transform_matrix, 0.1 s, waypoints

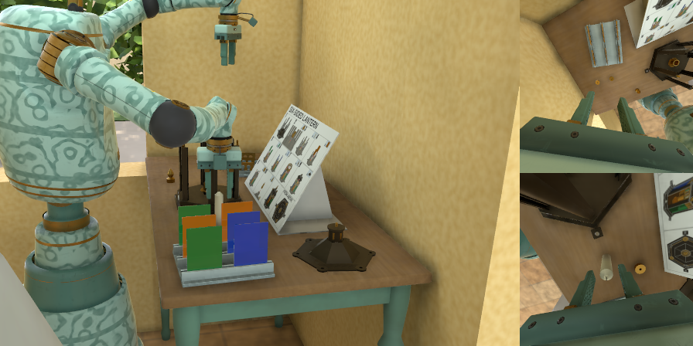R 407 -191 872, 0 0 -100, 100 -9 0, 42. L 517 328 1161, 0 0 -100, -60 -80 1, 43. Base. Camera 206 -1505 1336, 22 93 -29, 97 -22 2
right matrix: 0.090 0.996 -0.001 0.407 0.996 -0.090 0.002 -0.191 0.002 -0.002 -1.000 0.872; gripper: 0.042
left matrix: 0.802 -0.598 -0.004 0.517 -0.598 -0.802 -0.004 0.328 -0.001 0.006 -1.000 1.161; gripper: 0.043
base: 0.000 0.000 0.000

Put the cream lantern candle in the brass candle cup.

right matrix: 0.091 0.996 0.002 0.408 0.996 -0.091 0.002 -0.191 0.003 0.001 -1.000 0.860
base: 0.000 0.001 0.000
